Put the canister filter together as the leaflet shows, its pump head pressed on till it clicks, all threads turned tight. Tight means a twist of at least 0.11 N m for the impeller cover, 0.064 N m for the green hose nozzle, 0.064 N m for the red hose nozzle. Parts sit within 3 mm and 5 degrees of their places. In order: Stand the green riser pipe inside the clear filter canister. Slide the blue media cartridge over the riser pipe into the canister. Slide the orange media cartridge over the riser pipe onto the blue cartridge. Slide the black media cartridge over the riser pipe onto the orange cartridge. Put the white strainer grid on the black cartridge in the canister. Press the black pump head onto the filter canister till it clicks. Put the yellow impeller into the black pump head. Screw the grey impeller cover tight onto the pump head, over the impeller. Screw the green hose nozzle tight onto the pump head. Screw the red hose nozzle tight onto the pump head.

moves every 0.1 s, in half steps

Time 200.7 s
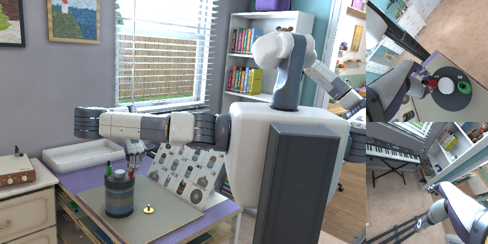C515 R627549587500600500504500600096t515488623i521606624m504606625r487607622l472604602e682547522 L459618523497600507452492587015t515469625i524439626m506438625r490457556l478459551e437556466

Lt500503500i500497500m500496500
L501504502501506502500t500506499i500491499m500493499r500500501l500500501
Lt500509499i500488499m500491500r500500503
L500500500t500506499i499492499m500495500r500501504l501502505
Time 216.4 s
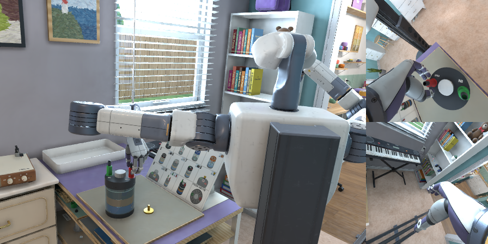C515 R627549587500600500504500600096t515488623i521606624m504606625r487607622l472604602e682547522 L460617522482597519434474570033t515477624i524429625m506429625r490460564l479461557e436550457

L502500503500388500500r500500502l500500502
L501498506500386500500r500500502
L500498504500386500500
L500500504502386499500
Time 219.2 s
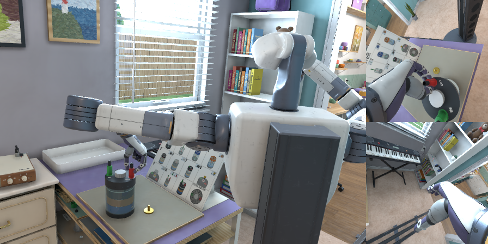C515 R627549587500600500504500600096t515488623i521606624m504606625r487607622l472604602e682547522 L460618522474597501403474501017t515470624i524438625m506438625r491460560l479461554e437545447

L499500494498614501500r500499497l500500498
L497502495498614501500l500499498
L495502496501616502500t499488497i499506499
L492502495501612502500t497487496i499507498m500507497r499499499l500499499
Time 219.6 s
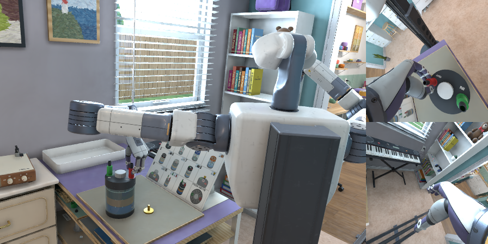C515 R627549587500600500504500600096t515488623i521606624m504606625r487607622l472604602e682547522 L460618522482597519433474569017t519469624i523435626m506438625r491459558l479460552e436550456

L493502497500588500500t496486496i499509498m500508497r499499499l500499499
L496502500498556501500t495486496i499510497
L495502503501526502500i499511497m500505498r500499499l500499499
L496502505501510502500t494487496
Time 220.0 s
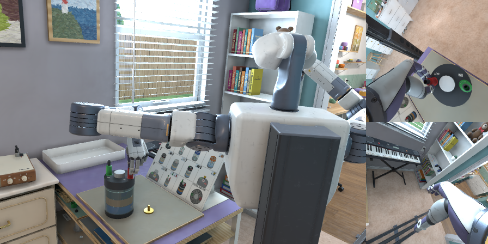C515 R627549587500600500504500600096t515488623i521606624m504606625r487607622l472604602e682547522 L460618521490597523461475588015t519468624i523434626m506441625r490458556l478458551e436552459

hold
Lt493487495r500499499
hold
Lt495492498i500507498m500503499
Lt499499500i500501500m500501500r500501500
L499500505t500502500i500498500m500498500
Lt502504500i499497500m500496500
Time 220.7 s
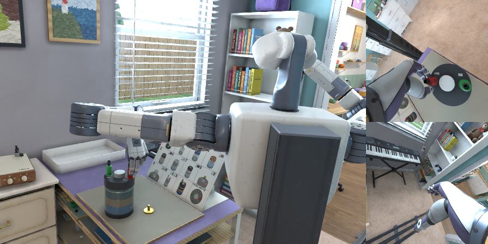C515 R627549587500600500504500600096t515488623i521606624m504606625r487607622l472604602e682547522 L460618521490597523461475589019t518469624i524432626m506439625r490458556l478458551e436552459

L498488504t501508500i499494500m500490500r500500502l500501501
L499462503t498507500i500495499m500489500r500501502
L500438496503496501500t497508500i500493499m500487500r500501506l501502505
L499428479500488500500t497517500i500484499m500482500r500501504l501501504
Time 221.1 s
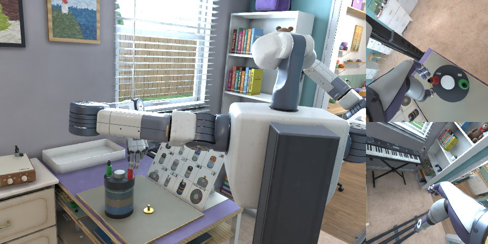C515 R627549587500600500504500600096t515488623i521606624m504606625r487607622l472604602e682547522 L459610521489597524460474588038t517478624i523424625m506425625r490459560l478460554e436551458

L496432455500474500500t498522500i500482500m500480500e504476449
L493442423500456500500m500486500r500500502l500500502e511464407
L491456405500446500500
L491468409500450500500t500503500i500499500r500500502l500500502
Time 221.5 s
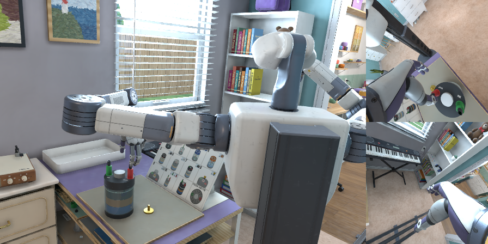C515 R627549587500600500504500600096t515488623i521606624m504606625r487607622l472604602e682547522 L458599506482597519436474572075t515498624i523408625m506409625r490459563l478460557e438544441

L495478435500464500500r500500502l500500502
L499490468499480498500r500500502
Lr500500502
Lr500500502l501500501
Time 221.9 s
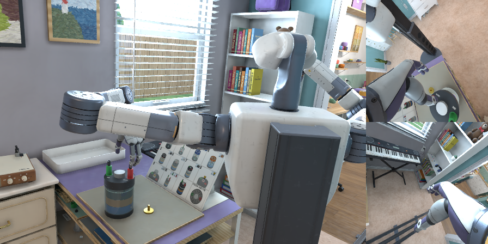C515 R627549587500600500504500600096t515488623i521606624m504606625r487607622l472604602e682547522 L457597499481597517427474563075t515499624i523408625m506409625r490460565l478460558e442540431

L498500501
hold
hold
hold
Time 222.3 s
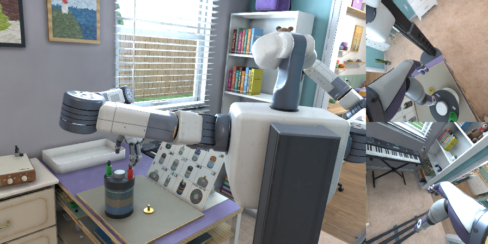C515 R627549587500600500504500600096t515488623i521606624m504606625r487607622l472604602e682547522 L457597499481597517427474563075t515499624i523408625m506409625r490460566l479460559e442540431

hold
hold
hold
L500500500
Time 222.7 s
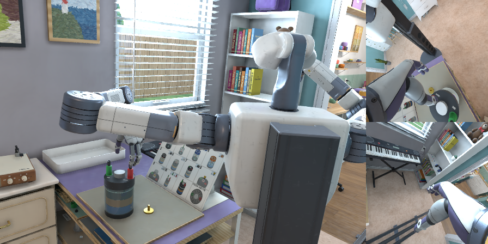C515 R627549587500600500504500600096t515488623i521606624m504606625r487607622l472604602e682547522 L457597499481597517427474563075t515499624i523408625m506409625r490460566l479460559e442540431

hold
hold
hold
hold
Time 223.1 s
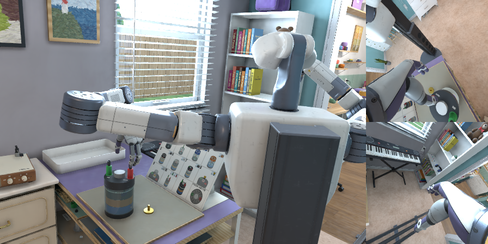C515 R627549587500600500504500600096t515488623i521606624m504606625r487607622l472604602e682547522 L457597499481597517427474563075t515499624i523408625m506409625r490460566l479460559e442540431

done
